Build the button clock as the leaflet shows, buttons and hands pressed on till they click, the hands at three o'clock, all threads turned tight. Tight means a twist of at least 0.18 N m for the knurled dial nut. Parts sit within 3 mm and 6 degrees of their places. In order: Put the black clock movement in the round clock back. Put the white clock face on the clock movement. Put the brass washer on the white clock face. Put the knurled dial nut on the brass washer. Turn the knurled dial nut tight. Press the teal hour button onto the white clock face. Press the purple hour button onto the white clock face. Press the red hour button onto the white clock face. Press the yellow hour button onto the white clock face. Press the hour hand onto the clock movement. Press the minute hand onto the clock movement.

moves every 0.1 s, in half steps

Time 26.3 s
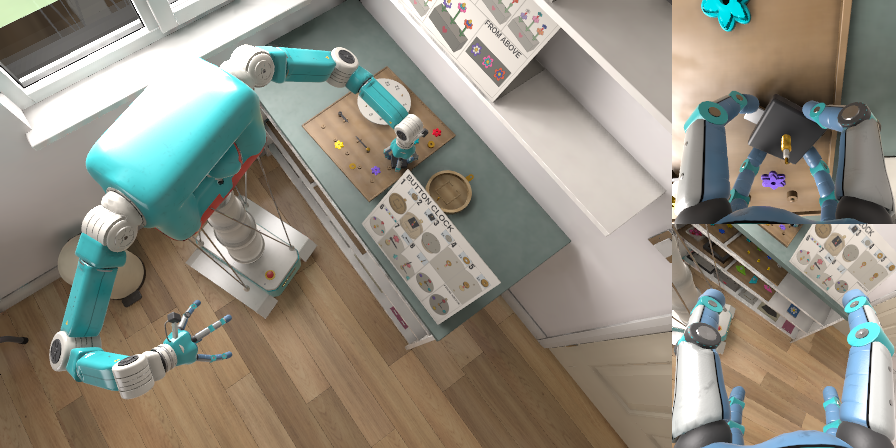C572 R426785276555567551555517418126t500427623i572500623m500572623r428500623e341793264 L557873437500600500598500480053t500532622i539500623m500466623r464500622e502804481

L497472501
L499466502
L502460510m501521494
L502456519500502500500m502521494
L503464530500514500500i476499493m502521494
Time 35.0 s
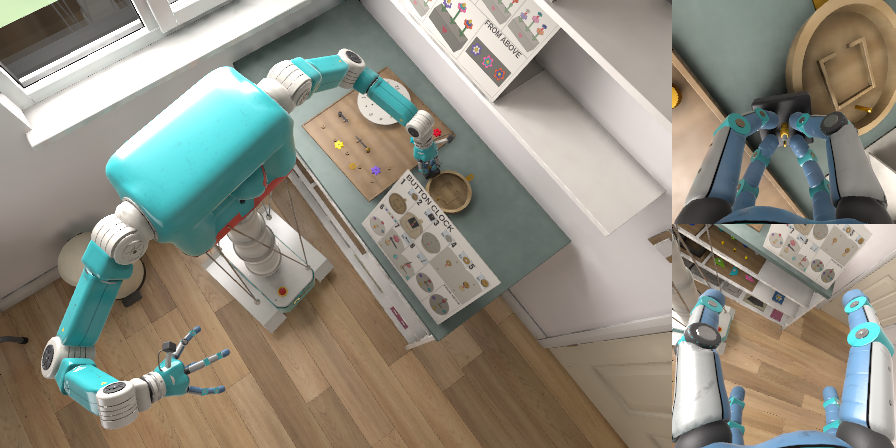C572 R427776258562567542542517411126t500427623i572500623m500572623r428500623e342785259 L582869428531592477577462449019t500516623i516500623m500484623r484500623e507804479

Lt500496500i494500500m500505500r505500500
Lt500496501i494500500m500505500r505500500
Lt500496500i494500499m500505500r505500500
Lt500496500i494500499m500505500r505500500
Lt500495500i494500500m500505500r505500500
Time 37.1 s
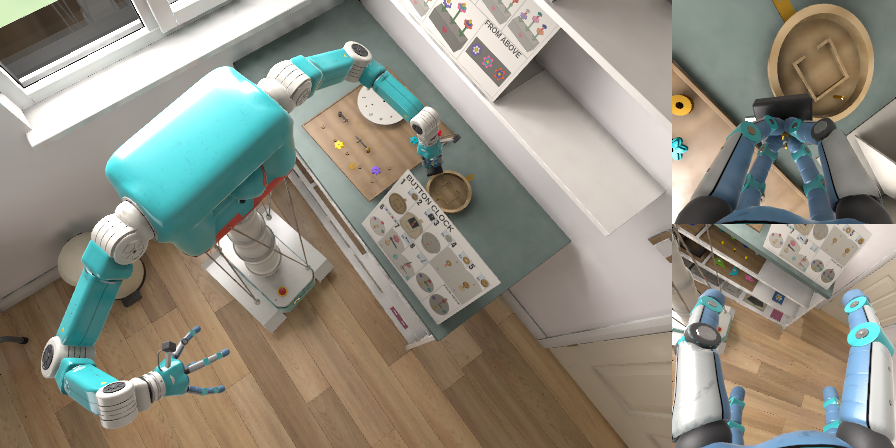C572 R427776258562566542542517411126t500427623i572500623m500572623r428500623e342785259 L583857424529594481567466433002t500509623i507500623m500493623r491500623e512797481

L508470448527552496500
L507478446527556500500
L507484446524556504500
L509488446521556507500
L519492456520556509500
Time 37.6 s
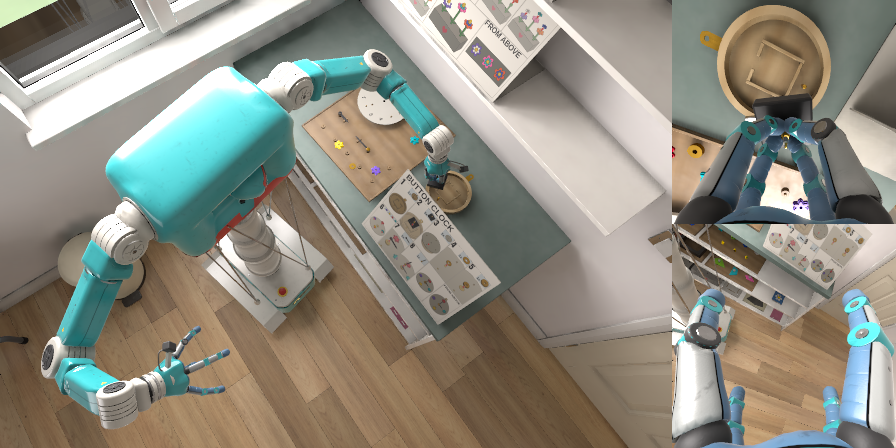C572 R427776258562567541541517411126t500427623i572500623m500572623r428500623e342785259 L586853409519598491522487403002t500509623i507500623m500493623r491500623e526792469

L533498469518554510500i485501491r516501490e542496436
L553504486516554516500e541496425
L561514499515552519500
L549526503512540516500
L533538502506528513500
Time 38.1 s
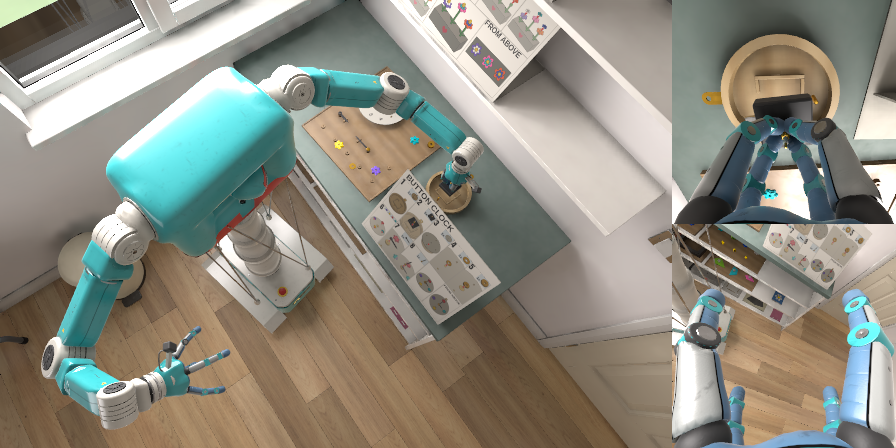C572 R427776258562567542541517411126t500427623i572500623m500572623r428500623e342785259 L599858407501600499479499402002t500509623i507500623m500493623r491500623e538790448

L516526503502514507500
Li485501491m499514492r516501491
L499498502501502498500i485501491m499514492r516501491
Li485501491m499514492r516501490
Li485501491m499514492r516501490
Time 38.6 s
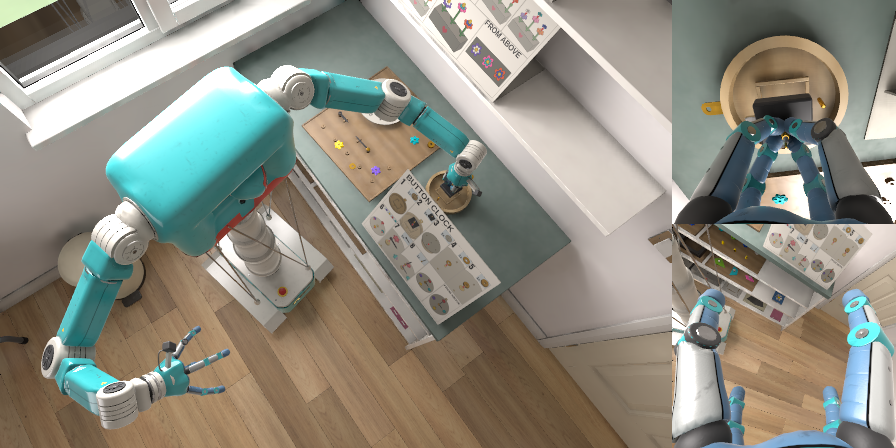C572 R427776258562567542542517411126t500427623i572500623m500572623r428500623e342785259 L600860407500600500475500403002t500509623i507500623m500493623r491500623e539790443

Li485501491m499513492r517501490
L499502502i485502491m499513492r516501490
L500506500i485502491m499514492r516502490
L499514497503500499500i485502491m499513492r516502490
L498520499503502499500i485502491m499513492r516502490
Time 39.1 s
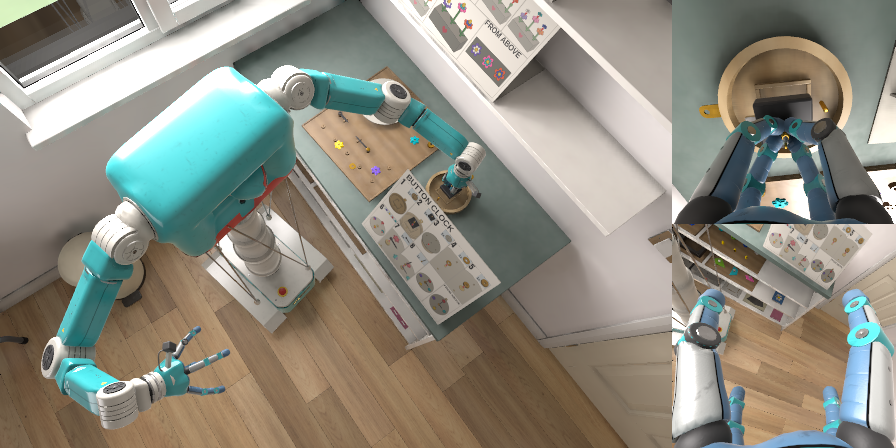C572 R427776258562567542542517411126t500427623i572500623m500572623r428500623e342785259 L600863407500600501475501403002t500509623i507500623m500493623r491500623e539791441

L498522499i485502491m499513492r516502490
L500520500i485502491m499513492r516502490
L499514502i485502491m499513492r516502490
L499508502i485502491m499513492r516502490
L500504500i485502491m499513492r516502490
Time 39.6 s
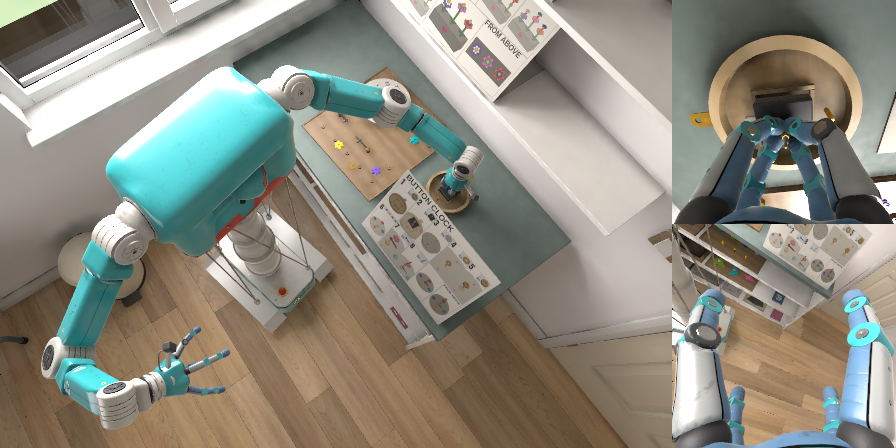C572 R427776258562567542542517411126t500427623i572500623m500572623r428500623e342785259 L600868407500600501474501403002t500509623i507500623m500493623r491500623e539793439

Li485502491m499513492r516502490
Li485502491m499513492r516502490
L497496501i485502491m499513492r516502490
Li485502491m499513492r516502490
Li485502491m499513492r516502490
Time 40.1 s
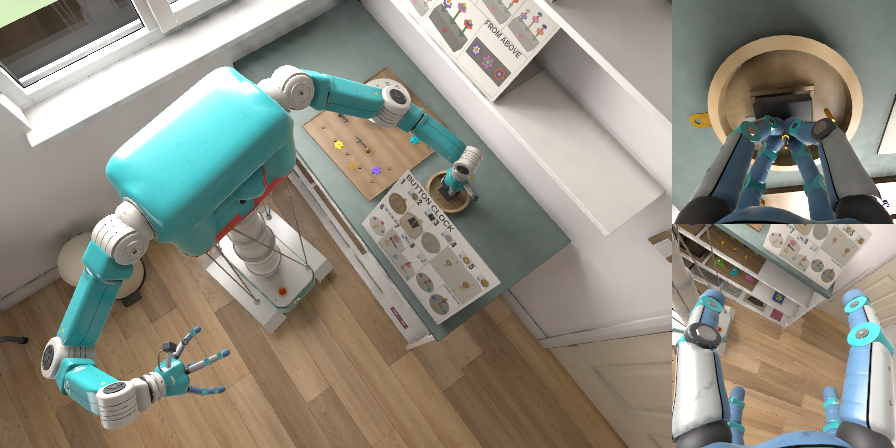C572 R427776258562567542542517411126t500427623i572500623m500572623r428500623e342785259 L600868407500600501474501403002t500509623i507500623m500493623r491500623e539793438

Li485502491m499513492r516502490
L500500500i485502491m499513492r516502490
L499504502i485502491m499513492r516502490
L497508501499500502500i485502491m499513492r516502490
L498508499i485502491m499513492r516502490
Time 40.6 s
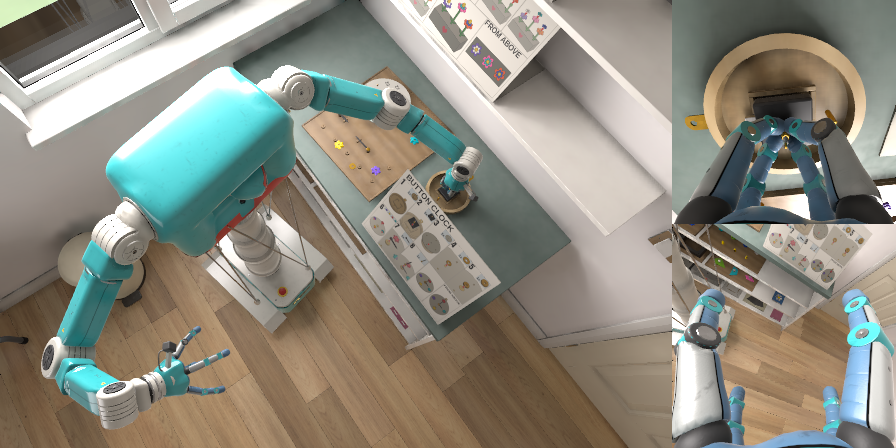C572 R427776258562567542542517411126t500427623i572500623m500572623r428500623e342785259 L600870407499600501474501403002t500509623i507500623m500493623r491500623e538793437

L500506500i485502491m499513492r516502490
L500504500i486502491m499513492r516502490
L499502502i486502491m499513492r516502490
Lt500489494i486502492m499513492r516502490
Li486502492m499513492r516502490
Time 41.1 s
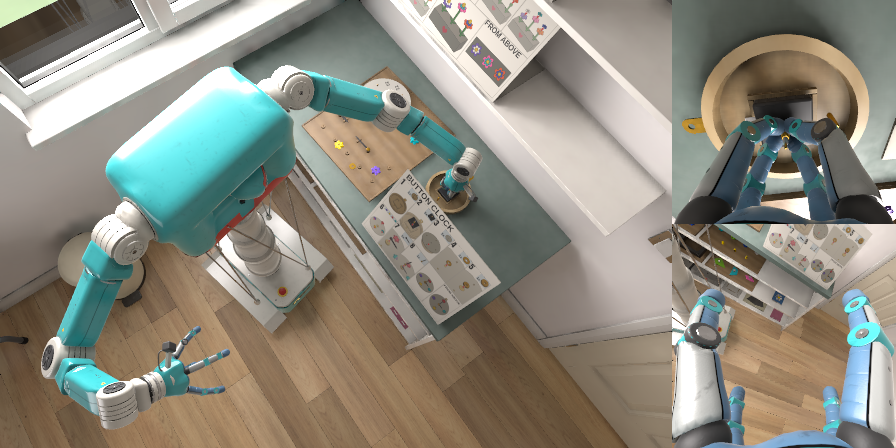C572 R427776258562566542542517411126t500427623i572500623m500572623r428500623e342785259 L600871407499600501474500403002t500508623i507500623m500493623r491500623e538794436

Li486502492m499513492r516502490
Lt500491495i487502493m499512493r515502492
Lt500496498i494501497m499505497r507501497
Lt500501500i501500500m500499500r499500500
Lt500502500i502500500m500498500r498500500
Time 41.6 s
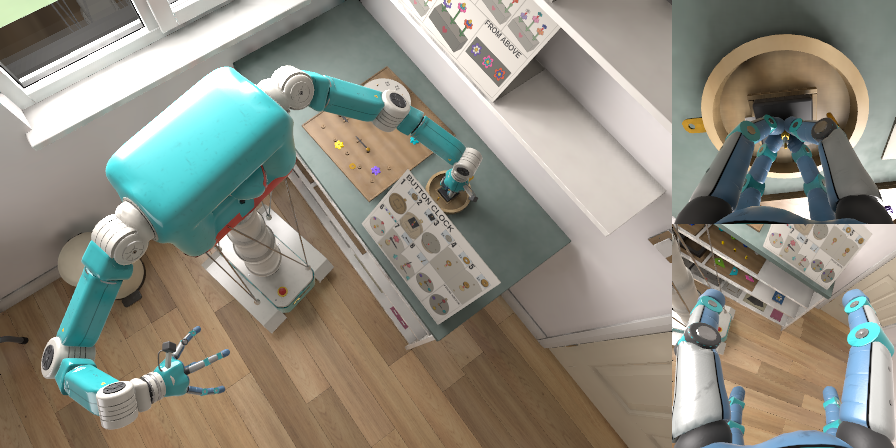C572 R427776258562566542542517411126t500427623i572500623m500572623r428500623e342785259 L600871407499600501474501403005t500510623i508500624m500492623r490500624e538794436

Lt500503500i503500500m500497500r497500500
Lt500504500i504500500m500496500r496500500
Lt500509500i512500500m500490500r490500500
Lt500516500i521500499m500484500r481500499
Lt500517500i522500499r480500499
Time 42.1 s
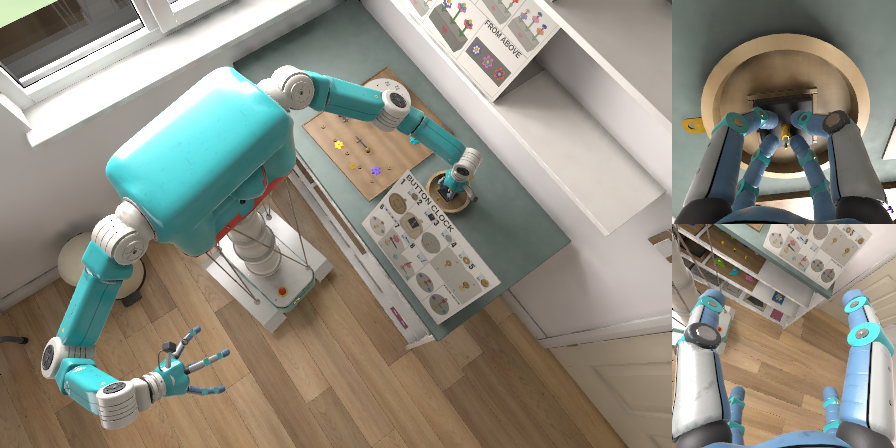C572 R427776258562566542542517411126t500427623i572500623m500572623r428500623e342785259 L600871407499600501474501403027t500521623i521500623m500481623r479500623e538794436

Lt500515499i514500499r488500499
Lt500510499i504500500m500493500r497500500
Lt500502500i498500501r502500501
Lt500496501m500495501
Lt500494501
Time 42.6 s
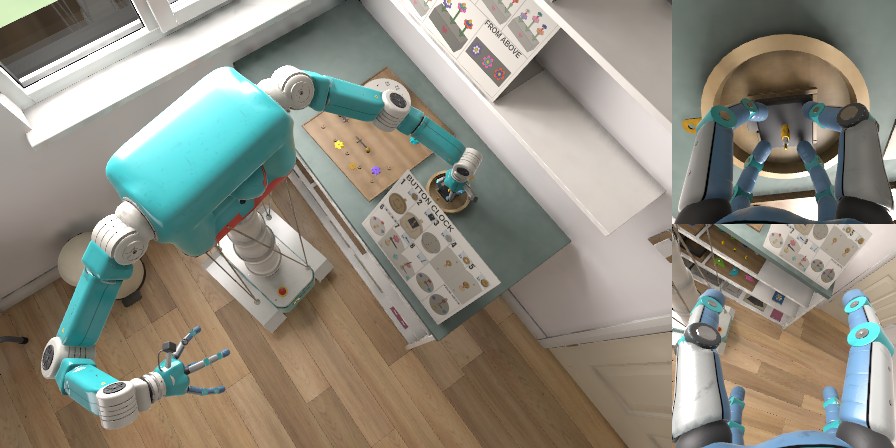C572 R427776258562566542542517411126t500427623i572500623m500572623r428500623e342785259 L600871407499600501474501403045t500530623i528500623m500472623r472500623e538794436

Li498500500m500500501
Li498500500m500501500
hold
hold
L498498499
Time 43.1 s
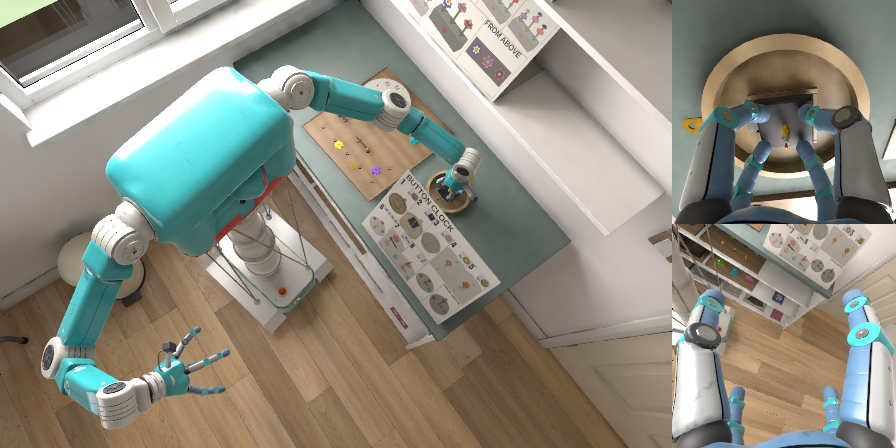C572 R427776258562567542542517411126t500427623i572500623m500572623r428500623e342785259 L600871407499600501474501403041t500527623i526500623m500473623r473500623e538794436

hold
Li501500500m500501500
L500492500
L499484502
L499474502
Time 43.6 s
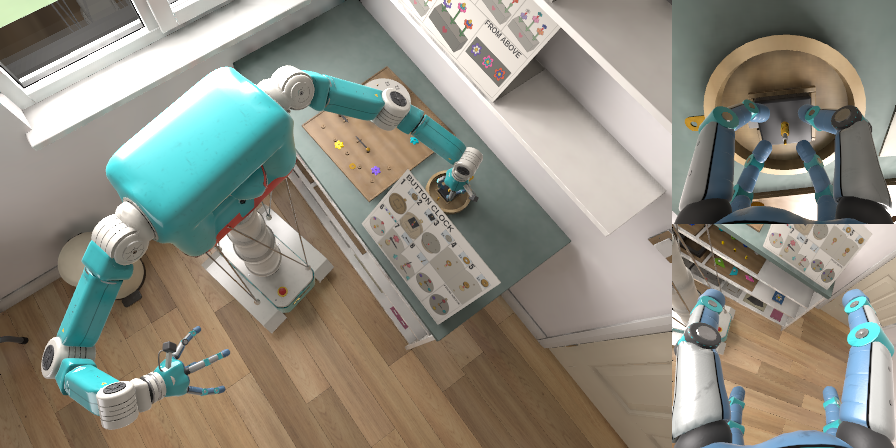C572 R427776258562567542542517411126t500427623i572500623m500572623r428500623e342785259 L600869407499600501474501403040t500527623i527500623m500473623r473500623e539793437

L499468502
L499460502
L498454499
L498466499
L499486502
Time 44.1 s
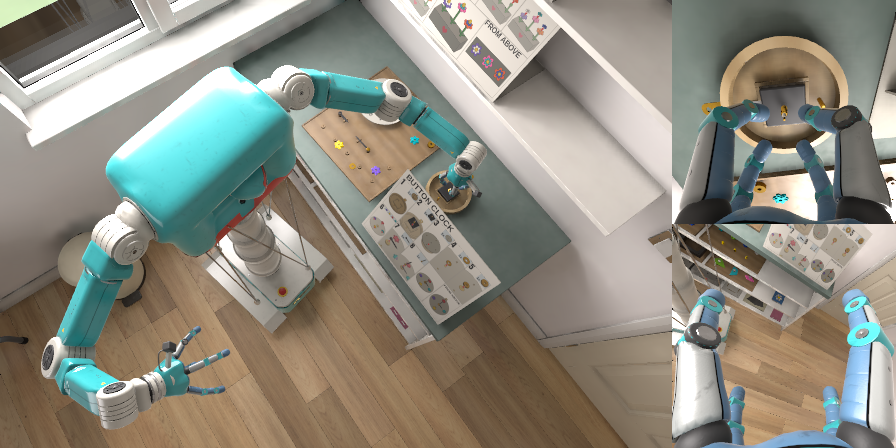C572 R427776258562567542542517411126t500427623i572500623m500572623r428500623e342785259 L600860407500600501474501403040t500527623i527500623m500474623r473500623e539790442

L499496502
hold
hold
Lt500503501i506500502m500496501r494500502
Lt500516504i521500505m500483504r480500504
Lt500532503i549500498m500467503r456500500
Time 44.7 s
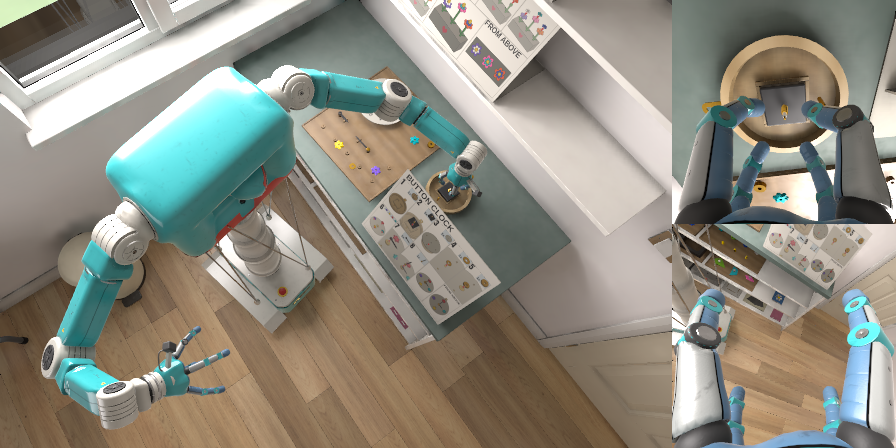C572 R427776258562567542542517411126t500427623i572500623m500572623r428500623e342785259 L600860407499600501474501403057t500535626i538500627m500465626r463500626e539790442

Lt500538500i558500488m500460500r441500487
Lt500528497i543500486m500468496r450500483
Lt500518496i523500489m500481496
Li511500492r486500490
Li510500493r494500495
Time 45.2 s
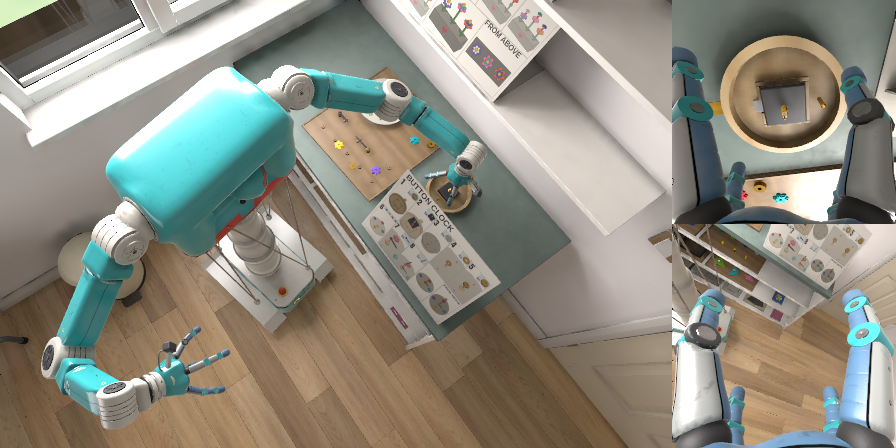C572 R427776258562567542542517411126t500427623i572500623m500572623r428500623e342785259 L600860407499600501474501403126t500572624i591500613m500428624r406500611e539790442

Lt500499500m500501500
L493496510500498500500t500488500m500510500
L482496524501494498500m500511500
L473492539496492492500t500489499m500510499
L463486549490490486500t500493499m500510499e461504601
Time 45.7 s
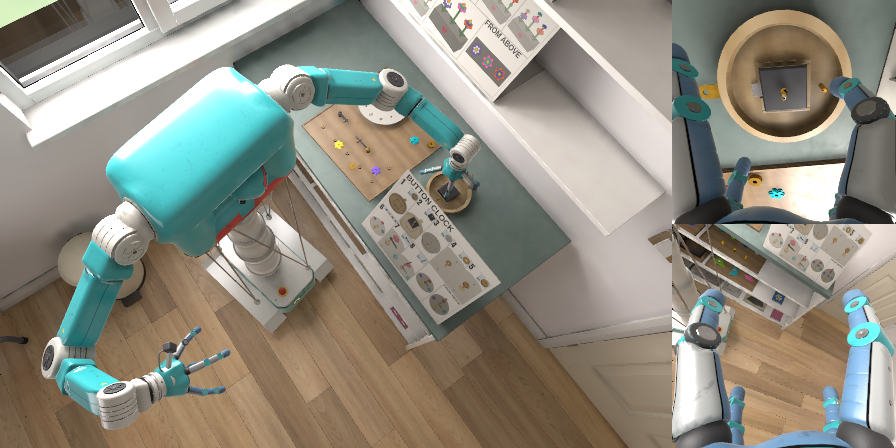C572 R427776258562567542542517411126t500427623i572500623m500572623r428500623e342785259 L596859413503600499478500402106t500559623i595500610m500440623r404500609e537790451

L461478544480490477500t500494500m500510500
L464472533471492465500t500495500m500511500
L467468523469494460500t500495500m500512500
L467468517469494460500t500494500m500511499
L468466515466494462500t500493500m500512495e422494580
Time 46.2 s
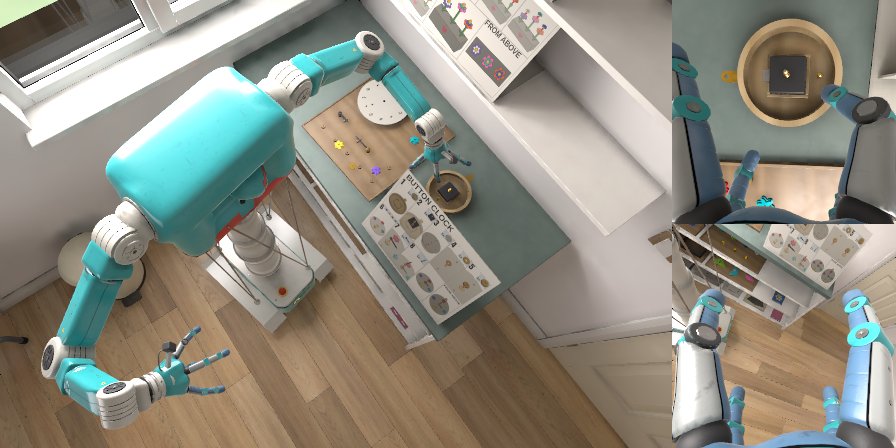C572 R427776258562567542542517411126t500427623i572500623m500572623r428500623e342785259 L587852420537589474482480404082t500551623i595500610m500456623r404500609e520786481

L467464517466494462500t500492500m500512491e413508568
L460460527468492462500t500492499m500513489e399514564
L448452536471490465500t500492497m500511492e382522559
L441454552480486472500t500491494m500504496e377520549
L439462571490482484500t500490491m500503498e381506542
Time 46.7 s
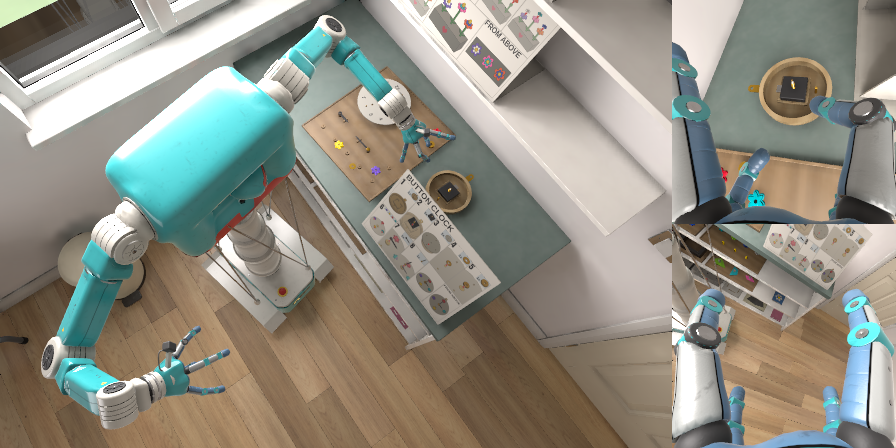C572 R427776258562566542542517411126t500427623i572500623m500572623r428500623e342785259 L574839429564565460482462409053t500538619i595500610m500471612r404500609e492789498

L440478581500480494500t500488491m500502500e391500530
L443494585503478497500t500489495i501500499m500506498e393504518
L449510586506476500500t500504503m500501500e393522499
L455522588511476506500t500503501e399538482
L461532582513478517500t500501498i502500498m500499501e433532480
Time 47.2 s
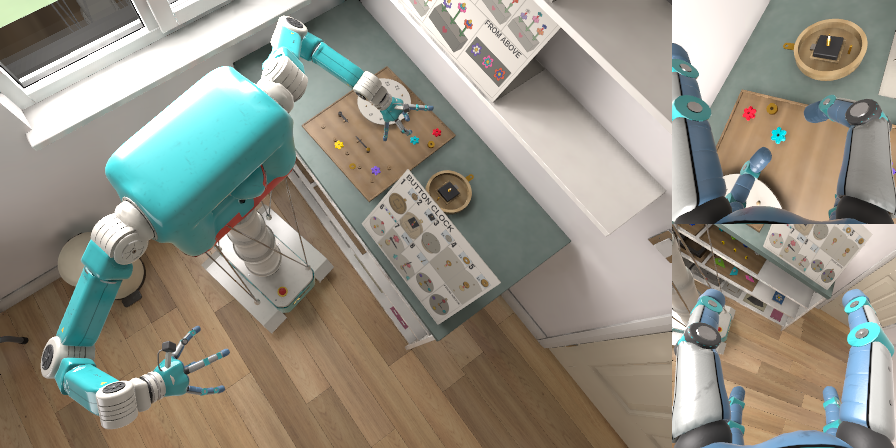C572 R427776258562566542542517411126t500427623i572500623m500572623r428500623e342785259 L560841453570568478502468405046t500532615i594500610m500474611r404500609e462793501

L468540572517480531500t500496495e482506496
L481540559518484542500t500495497e530482512
L489536547517488545500t500497498i502500498m500507497
L492532537514488547500t500490495i499500500m500518490r503500502
L491530535513488550500t500499500i503500497m500499500r500500499
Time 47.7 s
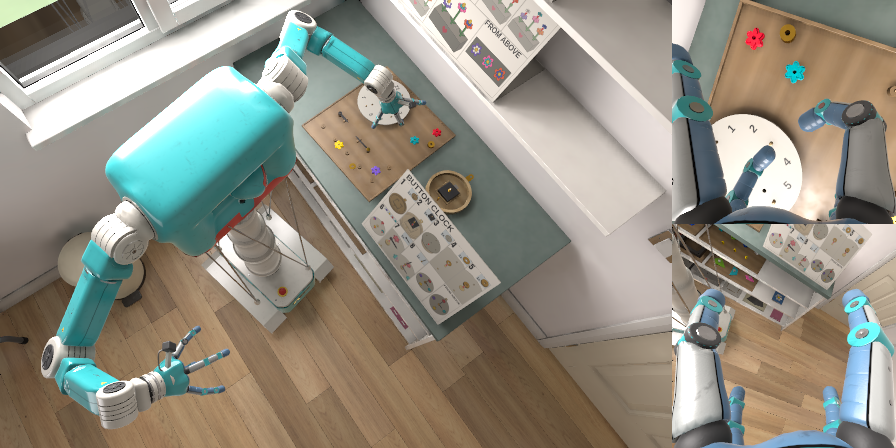C572 R427776258562566542542517411126t500427623i572500623m500572623r428500623e342785259 L554852468539592498524488404028t500524609i592500612m500483607r405500610e469789503

L491530533511490550500i502500498r499500499
L492532531511490550500i504500496
L491536529509490545500i502500498e571488489
L493538527507492536500e557494487
L494528519505494523500i502500498e535502488
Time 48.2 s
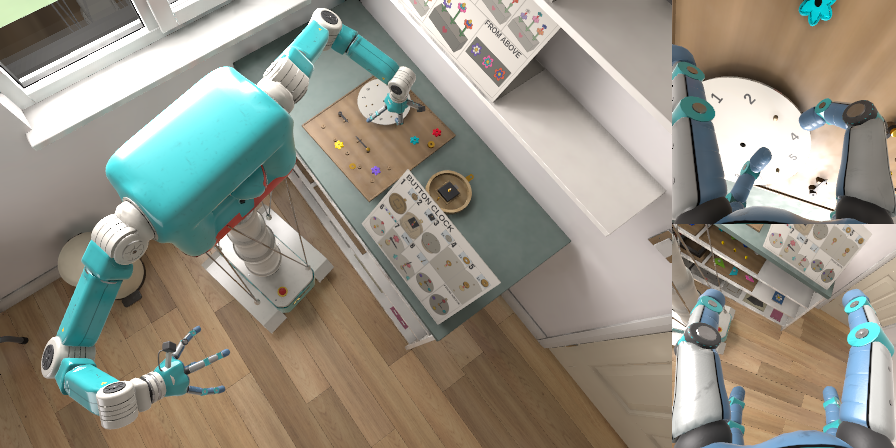C572 R427776258562566542542517411126t500427623i572500623m500572623r428500623e342785259 L551862476499600508534508406040t500527611i592500613m500474611r403500608e489785501

L498510508i502500498
Li502500498
hold
hold
Li504500497
L500504500
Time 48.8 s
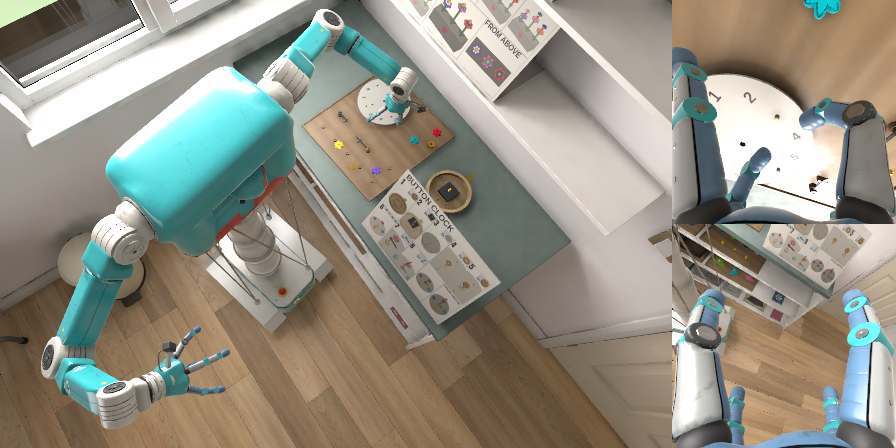C572 R427776258562567542542517411126t500427623i572500623m500572623r428500623e342785259 L551863477497600509534509406040t500527611i591500613m500474611r403500608e490786500

L501518503
L503530503497502501500i503500497
L504534501i503500497
L500530500500500500500i503500497
L500522500i502500498
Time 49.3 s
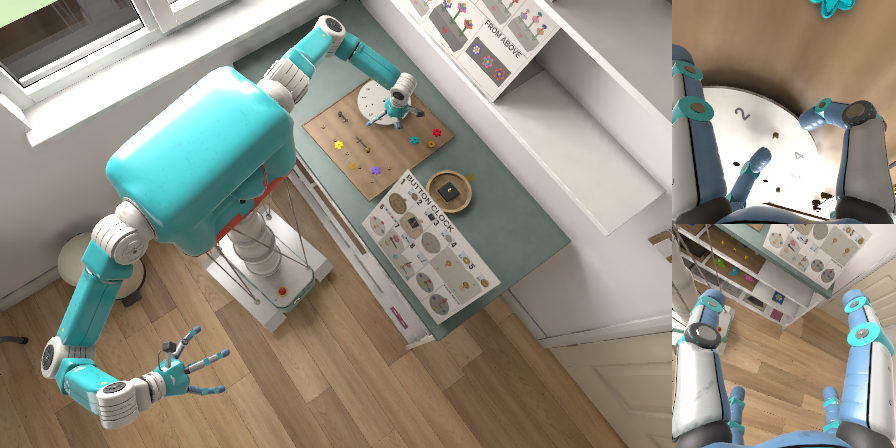C572 R427776258562567542542517411126t500427623i572500623m500572623r428500623e342785259 L552871477497600508534509406040t500527611i593500612m500474611r403500608e491790498

L500516500
L500510500
L497508501i502500498
Li502500498
L500498500i502500498
hold
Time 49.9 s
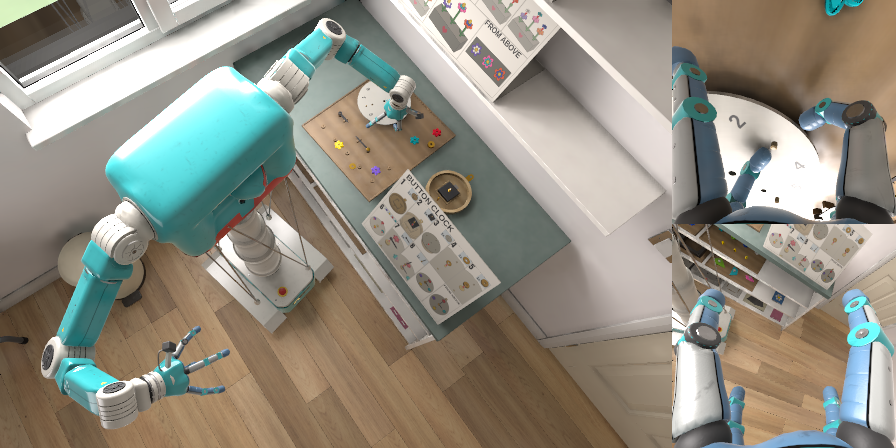C572 R427776258562567542542517411126t500427623i572500623m500572623r428500623e342785259 L552874477497600508534509406040t500527611i590500614m500474611r403500608e492791497

hold
Lt500495500i506500495m500505500
hold
Lt500495500i506500495m500505500
Lt500497500m500505500
Lt500497500m500505500
